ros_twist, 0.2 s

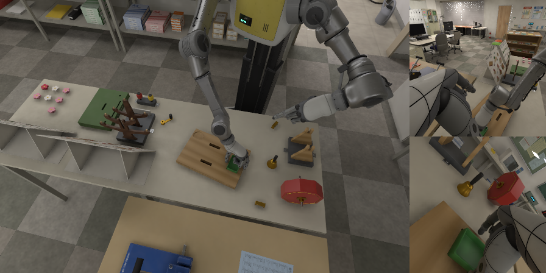R 576 243 43, 24 6 -97, -18 98 2, 51, tips 11 5 134, 16 96 135, 7 47 80, -11 43 71. L 471 347 420, -21 -53 -82, -92 40 -2, 74, tips 9 10 133, 16 -112 134, 6 -47 80, -10 -43 72. Camera 1058 410 1039, -44 -32 -84, -60 80 0

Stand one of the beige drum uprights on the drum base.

right_twist: {linear: {x: 0.000, y: 0.000, z: 0.000}, angular: {x: 0.00, y: 0.00, z: 0.00}}
right_gripper: {position: 0.051}
right_thumb: {thumb_x: 0.000, thumb_y: 0.000, thumb_z: 0.000}
right_index: {index_x: 0.000, index_y: 0.000, index_z: 0.000}
right_middle: {middle_x: 0.000, middle_y: 0.000, middle_z: 0.000}
right_ring: {ring_x: 0.000, ring_y: 0.000, ring_z: 0.000}
left_twist: {linear: {x: -0.022, y: -0.007, z: -0.002}, angular: {x: 0.01, y: 0.07, z: -0.09}}
left_gripper: {position: 0.074}
left_thumb: {thumb_x: 0.000, thumb_y: 0.000, thumb_z: 0.000}
left_index: {index_x: 0.000, index_y: 0.000, index_z: 0.000}
left_middle: {middle_x: 0.000, middle_y: 0.000, middle_z: 0.000}
left_ring: {ring_x: 0.000, ring_y: 0.000, ring_z: 0.000}
